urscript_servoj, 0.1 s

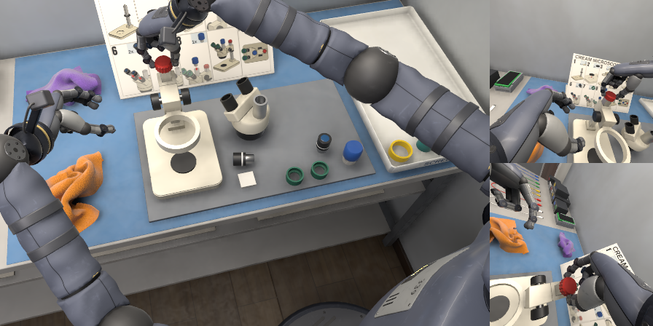R joints 85 -1 -53 43 52 -74 8, 733 18 1043, 0 0 -100, 89 46 0, 13, tips 2 27 125, 26 66 125, 7 45 69, -10 42 62, -22 41 55. L joints 57 24 -12 70 69 -81 22, 688 184 1047, -9 -74 -67, -99 13 0, 56, tips 15 -12 124, 24 -82 125, 7 -82 125, -10 -40 66, -21 -39 59. Torso joints 653. Base. Camera 158 287 1671, 39 -34 -86, -63 -78 2
servoj([1.4914, -0.0176, -0.9199, 0.7450, 0.9117, -1.2916, 0.1471]) # right
rq_move(221) # right
set_thumb([0.002, 0.027, 0.125]) # right
set_index([0.026, 0.066, 0.125]) # right
set_middle([0.007, 0.045, 0.069]) # right
set_ring([-0.010, 0.042, 0.062]) # right
set_little([-0.022, 0.041, 0.055]) # right
servoj([1.0026, 0.4176, -0.2127, 1.2191, 1.1983, -1.4080, 0.3896]) # left
rq_move(107) # left
set_thumb([0.015, -0.012, 0.124]) # left
set_index([0.024, -0.082, 0.125]) # left
set_middle([0.007, -0.082, 0.125]) # left
set_ring([-0.010, -0.040, 0.066]) # left
set_little([-0.021, -0.039, 0.059]) # left
set_torso([0.653])
set_base([0.000, 0.000, 0.0000])

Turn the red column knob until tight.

servoj([1.4911, -0.0167, -0.9208, 0.7478, 0.9105, -1.2936, 0.1494]) # right
rq_move(250) # right
set_thumb([0.017, 0.041, 0.121]) # right
set_index([0.020, 0.052, 0.121]) # right
set_middle([0.007, 0.045, 0.068]) # right
set_ring([-0.010, 0.042, 0.061]) # right
set_little([-0.021, 0.041, 0.055]) # right
servoj([1.0023, 0.4178, -0.2126, 1.2205, 1.1983, -1.4082, 0.3905]) # left
rq_move(106) # left
set_thumb([0.015, -0.011, 0.124]) # left
set_index([0.024, -0.082, 0.126]) # left
set_ring([-0.010, -0.041, 0.066]) # left
set_little([-0.021, -0.039, 0.060]) # left
set_base([0.000, 0.000, 0.0004])
